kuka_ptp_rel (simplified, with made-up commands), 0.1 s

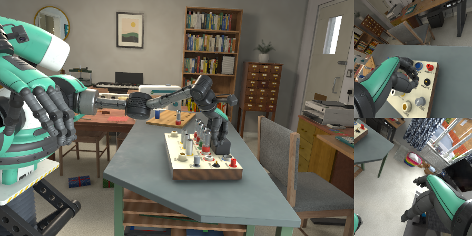R joints 136 92 -72 128 -80 103 -143, 344 -329 285, 1 0 -100, 100 0 1, 96, tips 15 -12 123, 21 106 124, 4 106 125, -13 107 122, -28 104 102. L joints 95 13 -59 60 29 -113 84, 668 158 138, -1 -1 -100, -52 -85 1, 9, tips 15 -35 124, 23 -59 125, 6 -59 125, -10 -43 56, -22 -41 51. Torso joints 200. Base. Camera 643 -729 433, -13 96 -24, 99 15 5

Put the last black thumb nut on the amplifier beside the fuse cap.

R: PTP_REL {A1 0.04, A2 0.02, A3 0.03, A4 -0.10, A5 0.02, A6 0.04, A7 -0.10}
L: PTP_REL {A1 -0.77, A2 -0.26, A3 -0.70, A4 -0.25, A5 -0.03, A6 0.67, A7 1.19}
L: GRIP(0.0)
L: SET_thumb({thumb_x -1.3, thumb_y 0.1, thumb_z 0.1})
